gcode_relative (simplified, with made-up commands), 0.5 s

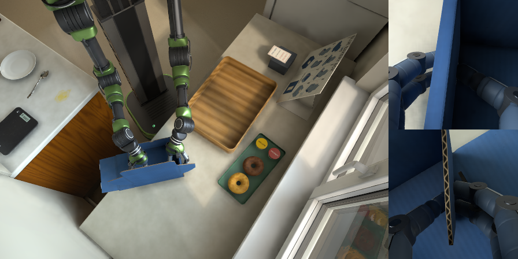R 595 -371 827, 35 -40 -85, -74 -67 0, 0, tips 0 -8 145, 12 7 146, -12 6 146. L 681 -179 826, 63 -23 -75, -34 -94 0, 11, tips 0 10 141, 12 -18 146, -12 -18 146. Base. Camera 999 -258 2120, -32 18 -93, 56 83 -3

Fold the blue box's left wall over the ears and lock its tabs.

T1 G91 G1 X0.5 Y-0.2 Z-0.1
T2 G91 G1 X2.9 Y5.3 Z11.2 A-2.1 B7.2 C-0.7 S0.0
T2 M100 (thumb) 0.0 -6.1 -3.9
T2 M100 (index) 0.0 6.3 -3.1
T2 M100 (middle) 0.0 6.1 -3.0
